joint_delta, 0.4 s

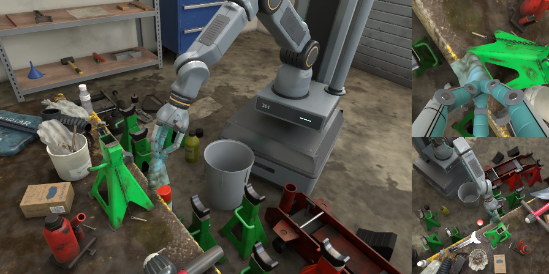R joints 12 46 82 -6 26 57, 746 -149 447, 48 -10 -87, 17 -96 21, 0, tips 0 -6 148, 7 2 149, -8 6 149. Torso joints 21. Camera 1205 296 980, -68 -43 -60, -56 83 4

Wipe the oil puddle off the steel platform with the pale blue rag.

R417502498501493467502t500512494i484493491m516489490
